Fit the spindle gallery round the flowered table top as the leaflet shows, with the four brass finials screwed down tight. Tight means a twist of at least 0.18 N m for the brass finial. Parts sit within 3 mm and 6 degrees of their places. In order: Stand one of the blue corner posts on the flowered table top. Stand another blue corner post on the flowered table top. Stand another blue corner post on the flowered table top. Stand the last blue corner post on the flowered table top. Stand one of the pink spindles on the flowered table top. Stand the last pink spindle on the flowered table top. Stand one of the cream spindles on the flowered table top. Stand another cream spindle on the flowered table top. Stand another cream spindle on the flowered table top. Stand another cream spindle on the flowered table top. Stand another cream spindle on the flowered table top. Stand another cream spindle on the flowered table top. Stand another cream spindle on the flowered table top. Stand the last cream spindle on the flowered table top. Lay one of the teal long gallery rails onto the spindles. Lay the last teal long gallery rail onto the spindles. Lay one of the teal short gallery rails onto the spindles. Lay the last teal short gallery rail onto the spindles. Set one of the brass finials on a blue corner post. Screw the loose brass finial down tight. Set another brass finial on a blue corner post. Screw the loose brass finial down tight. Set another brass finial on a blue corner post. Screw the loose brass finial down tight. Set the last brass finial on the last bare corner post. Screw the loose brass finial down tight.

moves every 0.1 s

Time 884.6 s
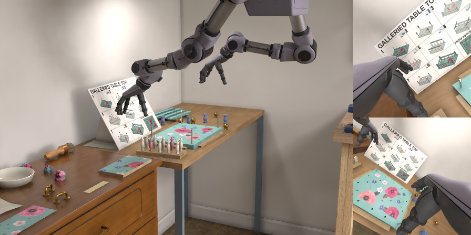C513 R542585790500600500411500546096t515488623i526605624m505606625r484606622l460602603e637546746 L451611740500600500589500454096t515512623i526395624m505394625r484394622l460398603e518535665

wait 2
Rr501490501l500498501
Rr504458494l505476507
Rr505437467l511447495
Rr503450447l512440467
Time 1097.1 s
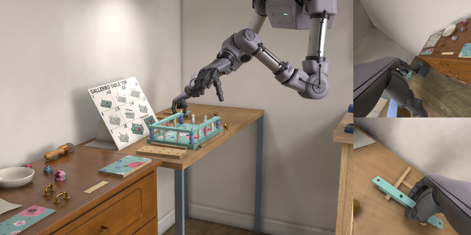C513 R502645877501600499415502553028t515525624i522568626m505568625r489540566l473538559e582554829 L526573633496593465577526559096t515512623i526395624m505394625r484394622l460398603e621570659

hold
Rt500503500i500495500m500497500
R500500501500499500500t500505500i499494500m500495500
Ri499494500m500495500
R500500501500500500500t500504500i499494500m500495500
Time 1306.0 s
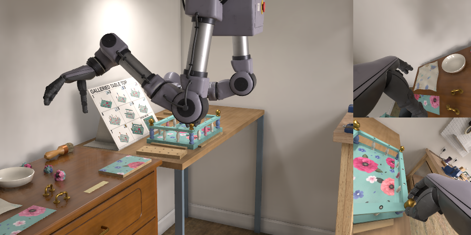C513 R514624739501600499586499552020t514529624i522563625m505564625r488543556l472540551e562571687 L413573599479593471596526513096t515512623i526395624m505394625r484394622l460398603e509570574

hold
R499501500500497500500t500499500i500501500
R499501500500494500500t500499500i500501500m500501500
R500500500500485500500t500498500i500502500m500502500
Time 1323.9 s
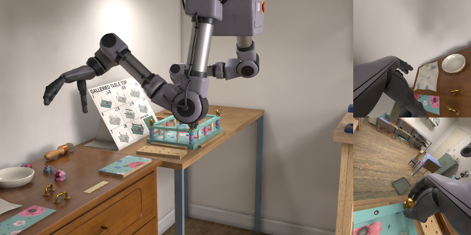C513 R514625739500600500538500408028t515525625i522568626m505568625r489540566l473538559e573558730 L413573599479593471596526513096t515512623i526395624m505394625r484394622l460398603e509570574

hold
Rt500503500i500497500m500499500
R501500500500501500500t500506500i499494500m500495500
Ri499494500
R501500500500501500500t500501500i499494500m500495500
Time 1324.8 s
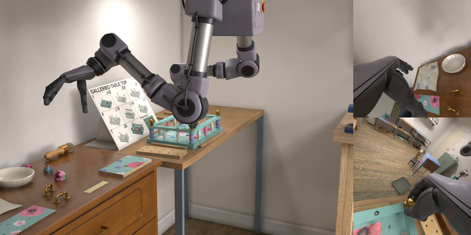C513 R515625739500600500536500407020t515529624i522563626m505563625r489540565l473538559e574558731 L413573599479593471596526513096t515512623i526395624m505394625r484394622l460398603e509570574

R500500500500507500500i499491498r500500497l500500497
R500500500500515500500t502515496r500500497
R500500500500530500500l500500498
R500500500500546500500r500500497l500500498
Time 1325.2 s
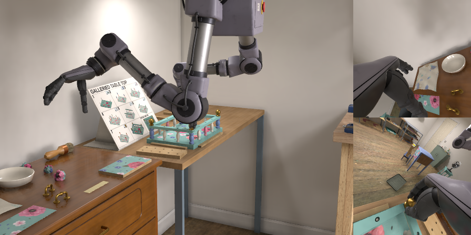C513 R515625739500600500515500401019t514530624i522563626m505563625r489540561l473538556e578554735 L413573599479593471596526513096t515512623i526395624m505394625r484394622l460398603e509570574

R500500499500554500500
R500500499500555501500i499491497r500501497l500501498
R500500500500555501500
R500500500500556501500t503515496r500501498l500501498
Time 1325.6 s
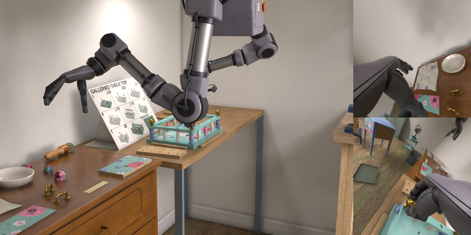C513 R515625738501600500451501413018t514530624i522563626m505563625r488541558l473538554e594538743 L413573599479594472596526513096t515512623i526395624m505394625r484394622l460398603e508570574

R499500500501557501500
R499500499501554501500r500501499l500501498
R499500499501554502500
R499500500501554502500
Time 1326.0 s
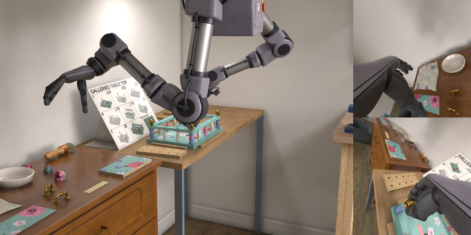C513 R514625738501600499402501482018t515530624i522563626m505563625r488542556l472540551e607539729 L413573599479594472596526513096t515512623i526395624m505394625r484394622l460398603e508570574

R499500500501554501500
R499500500501556500500
R499500500501556500500
R499500500502556500500
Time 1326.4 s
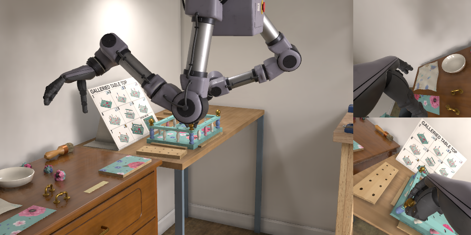C513 R514625738500600498416501554018t515530624i522563626m505563625r488542556l472540551e608550701 L413573599479593471596526513096t515512623i526395624m505394625r484394622l460398603e509570574

R499500501502557500500
R499500501501556499500
R499500501501556499500
R499500501501556499500
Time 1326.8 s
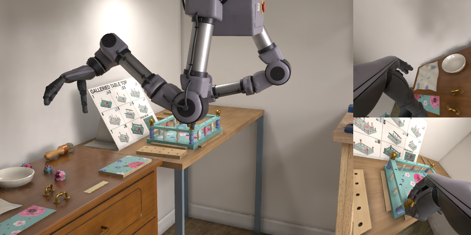C513 R514625738499600499480501598018t515530624i522563626m505563624r488542556l472540551e592561681 L413573599479593471596526513096t515512623i526395624m505394625r484394622l460398603e509570574

R499500501501555499500
R500500501501556499500
R500500501500556499500
R500500501500555498500
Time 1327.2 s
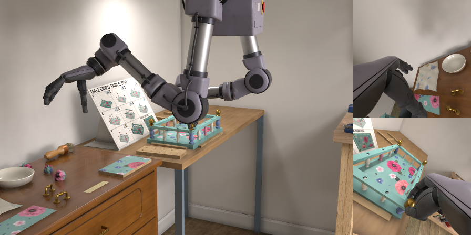C513 R514625739498600500546501589018t515530624i522563626m505563624r488542556l472540551e573568680 L413573599479593471596526513096t515512623i526395624m505394625r484394622l460398603e509570574

R500499501500543498500
R500499501500530498500
R500499500500515499500
R500499500500506499500
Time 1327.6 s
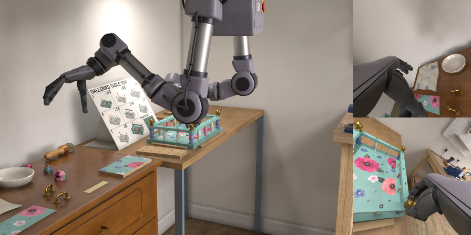C513 R514625739500600500585500552018t514530624i522563626m505563624r488542556l472540551e564570686 L413573599479593471596526513096t515512623i526395624m505394625r484394622l460398603e509570574

hold
hold
Rt502508498i500495499m500497499
R500500501499499500500t500501500i500499500m500499500
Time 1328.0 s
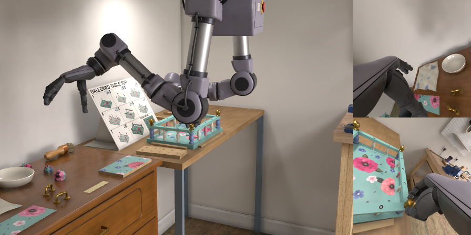C513 R514625739500600500586500551019t514530625i522563626m505563625r488542556l472540551e563570686 L413573599479593471596526513096t515512623i526395624m505394625r484394622l460398603e509570574

Rt500499500i500501500m500501500
R500500500500498500500
R500500500501497500500t500500499i500501500m500501500
R500500500500494500500t500499500i500501500m500501500
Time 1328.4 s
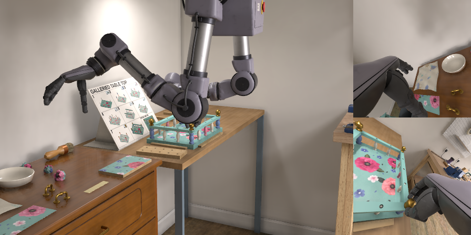C513 R514625739500600500584500554022t514528624i522565626m505565625r488542556l472540551e564570686 L413573599479593471596526513096t515512623i526395624m505394625r484394622l460398603e509570574

R500500500500486500500t500496500i500504500m500504500
R500500500500475500500
R501500499500463500500
R500500499500453500500t501500500r500499505l500499504
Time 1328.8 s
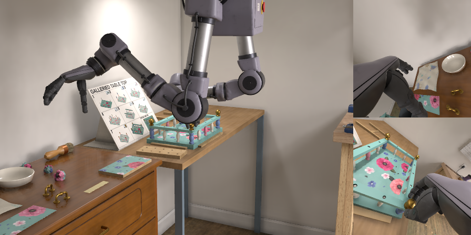C513 R514625739500600500556500583030t514524625i522568626m505569625r488542556l472540551e570569681 L413573599479593471596526513096t515512623i526395624m505394625r484394622l460398603e509570574

R500500499500448500500
R500500499500446501500t501501500r500499505l500499505
R501500500500447501500r500499505l500499504
R501500500500446501500r500499504l500499504
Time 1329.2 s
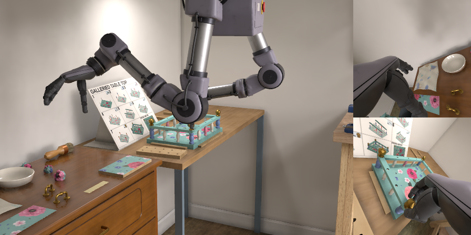C513 R514625739501600500485501599029t515525625i522568626m505569625r489540564l473538557e588563679 L413573599479593471596526513096t515512623i526395624m505394625r484394622l460398603e508570574

R501500499500447501500r500499503
R500499499500446502500
R501499500500447502500r500500501
R501499500499446501500
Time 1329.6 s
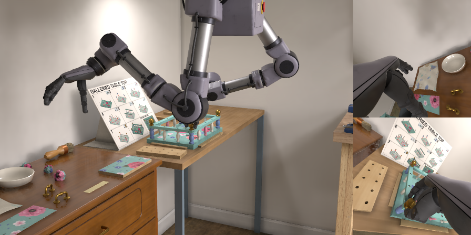C513 R514625738501600501421500562029t515525625i522568626m505569625r489540566l473538559e604554693 L413573599479593471596526513096t515512623i526395624m505394625r484394622l460398603e509570574

R501499501499446501500
R500499501499447501500
R500499501499447500500
R500499500499446500500
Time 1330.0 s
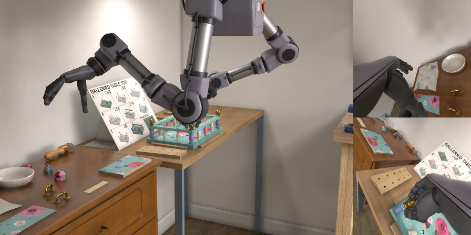C513 R514625738501600501400501491029t515525625i522568626m505569625r489540566l473538559e609542720 L413573599479593471596526513096t515512623i526395624m505394625r484394622l460398603e509570574

R500499501499446500500
R500499500499446500500
R500499500498447500500
R500499500498447499500
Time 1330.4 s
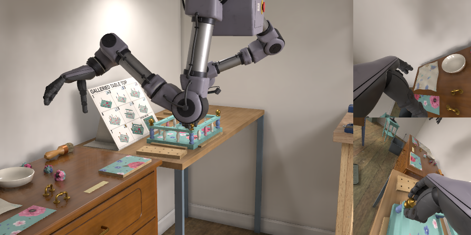C513 R515625738500600501433501426029t515525625i522568626m505569625r489540566l473538559e599536741 L413573599479593471596526513096t515512623i526395624m505394625r484394622l460398603e509570574

R499499500498446499500
R499499500499447499500
R500499500499446499500
R500499501499447499500
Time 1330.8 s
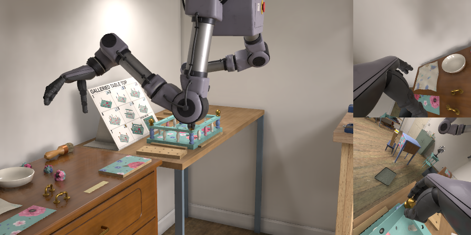C513 R515625739499600500501501400029t515525625i522568626m505569625r489540566l473538559e585548739 L413573599479593471596526513096t515512623i526395624m505394625r484394622l460398603e509570574

R499499500499458498500
R499499500500469498500
R500499500500483498500
hold
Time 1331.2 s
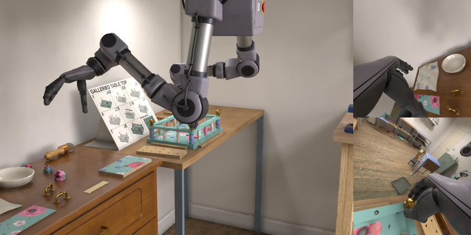C513 R514625739499600500537500407029t515525625i522568626m505569625r489540566l473538559e574558731 L413573599479593471596526513096t515512623i526395624m505394625r484394622l460398603e509570574

hold
hold
Rt500504500i499494500m500497501
R500500500501501500500t500506500i499493500m500496501
Ri499493499m500495500
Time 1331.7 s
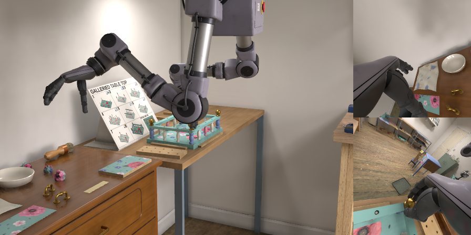C513 R514625739500600500538500407025t515527625i522566626m505567626r489540566l473538559e573558730 L413573599479593471596526513096t515512623i526395624m505394625r484394622l460398603e509570574

R501500500500501500500t500501500i500498499m500494500
Rm500494499
R500500500500501500500t501505499i500496499m500499499
Rt501511497i499493498m500497498r500500498l500500499
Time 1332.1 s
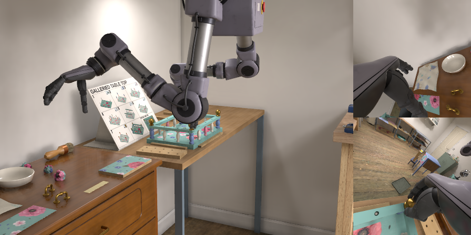C513 R515625739500600500536500407021t515527625i522564626m505563626r489540566l473538559e573558730 L413573599479593471596526513096t515512623i526395624m505394625r484394622l460398603e509570574

R500500501500502500500t501514497i499492499m500496498r500500497l500500497
R500500500500507500500t501512497i499493498r500500497
R500500500500515500500r500500497
R500501500500531500500t502512497i499492498m500495498r500500497l500500498
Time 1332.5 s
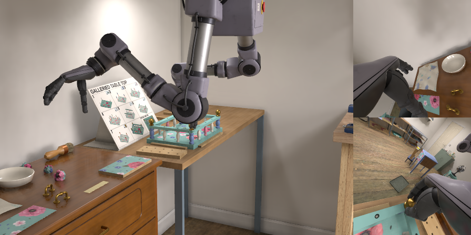C513 R515625739500600500526500404020t514529625i522563626m505563625r489540563l473538556e576556733 L413573599479593471596526513096t515512623i526395624m505394625r484394622l460398603e509570574

R500500500500545501500r500500497l500500498
R500500500500554501500t502514496i499492498m500495498r500500497l500500498
R500500500500555501500t502515496i499491497m500494497r500501497l500501498
R500500500500556501500i499490497m500493497l500501498
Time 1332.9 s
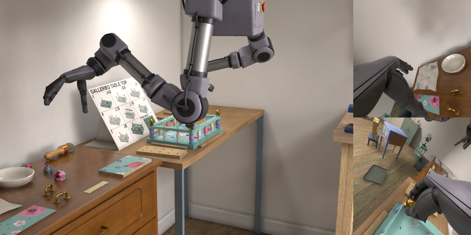C513 R515625739501600501468501405019t514529625i522563626m505563625r489540559l473538554e591542742 L413573599479594472596526513096t515512623i526395624m505394625r484394622l460398603e509570574

R500501500500556501500r500501498l500501498
R499501500500556501500t503515496r500501498l500501498
R499500500500556501500
R499500500501555501500
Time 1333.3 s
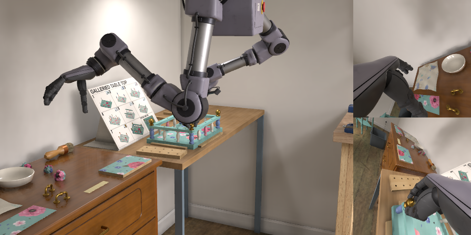C513 R514625738501600499411501455019t515530625i522563626m505563625r488542556l472539552e605536735 L413573599479594472596526513096t515512623i526395624m505394625r484394622l460398603e508570574

R499500500501553501500
R499500500502553501500
R499500500502555500500
R499501500502556500500
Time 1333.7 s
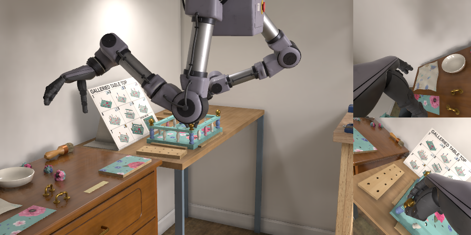C513 R514625738501600499408501538019t515529625i522563626m505563625r488542556l472539551e609548707 L413573599479593471596526513096t515512623i526395624m505394625r484394622l460398603e509570574

R499501500501555500500
R499500500501556500500
R499500501501557499500
R500500501501557499500
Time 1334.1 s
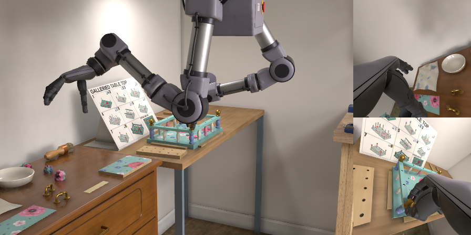C513 R514625738500600499461501592019t515529625i522563626m505563625r488542556l472539551e597558684 L413573599479593471596526513096t515512623i526395624m505394625r484394622l460398603e509570574

R500500501501556499500
R500500501501556499500
R500500500501556499500t501516495m500495498r500501500l500501500
R500500500500556498500
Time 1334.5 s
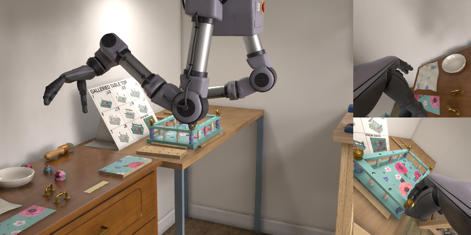C513 R514625739498600500537501593019t515529625i522563626m505563625r488542556l472540551e578566679 L413573599479593471596526513096t515512623i526395624m505394625r484394622l460398603e509570574

R500500500500554498500
R500500500500543498500
R500500500500529498500
R500500500500515499500
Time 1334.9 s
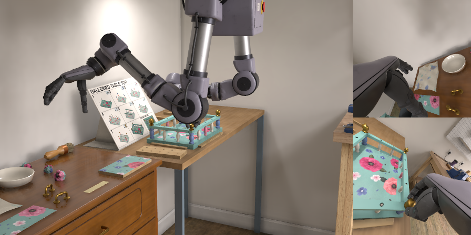C513 R514625739499600500583500555019t513529624i522563626m505563625r488543556l472540551e564570686 L413573599479593471596526513096t515512623i526395624m505394625r484394622l460398603e509570574

R500500500500506499500
Rt504516496
hold
Rt504513497i499493498m500495499
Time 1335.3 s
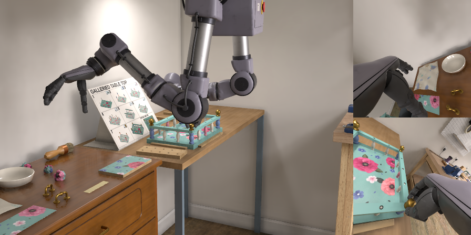C513 R514625739500600501586499551019t514529625i522563626m505563625r488543556l472540551e563570687 L413573599479593471596526513096t515512623i526395624m505394625r484394622l460398603e509570574

R500500500499499500500t501505499i500497499m500498499
Rt499500500i500501500m500501500
R500500500500499500500t499499500
R500500500500499500500i500501500m500501500
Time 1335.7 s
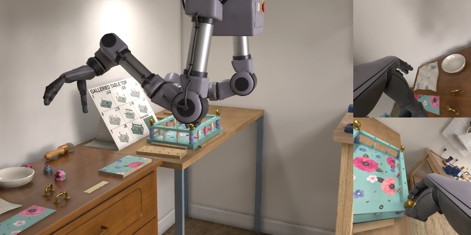C513 R514625739500600500585500552022t513528625i522564626m505565625r488543556l472540551e563570687 L413573599479593471596526513096t515512623i526395624m505394625r484394622l460398603e509570574

R501500499500497500500t500499500m500501500
R500500500500495500500t500498500i500502500m500503500
R500500499500487500500t500496500i500504500m500504500
R500500500500476500500m500502500
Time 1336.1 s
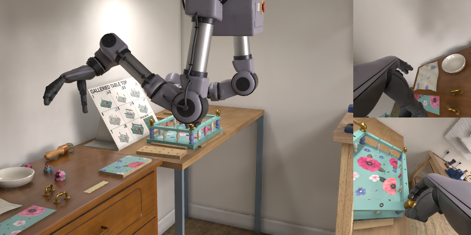C513 R514625739500600500582500557026t513526625i522566626m505567625r488543556l472540551e565570685 L413573599479593471596526513096t515512623i526395624m505394625r484394622l460398603e509570574

R501501499500463500500t501499500i500503500r500498504l500498504
R500501500500453501500r500497506l500499504
R500500499500448501500t502502500r500497507l500499505
R500499499500447501500i500499500r500499506l500499504
